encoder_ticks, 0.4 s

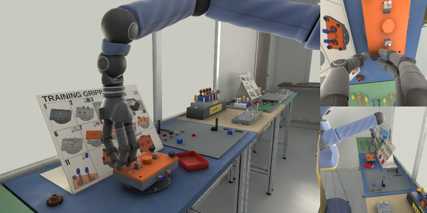R joints 111 -5 -110 97 -66 20 22, 626 254 83, -4 1 -100, -99 17 4, 25, tips 0 -24 177, 15 23 178, -15 23 178. Torso joints 664. Base. Camera 185 646 342, 59 -79 -19, -80 -60 -1
3310,1994,800,3152,1303,2274,2296,25,0,-24,177,15,23,178,-15,23,178,664,0,0,2048

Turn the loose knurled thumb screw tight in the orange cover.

3371,1959,734,3154,1378,2321,1798,25,0,-25,177,15,24,178,-15,23,178,663,0,0,2048
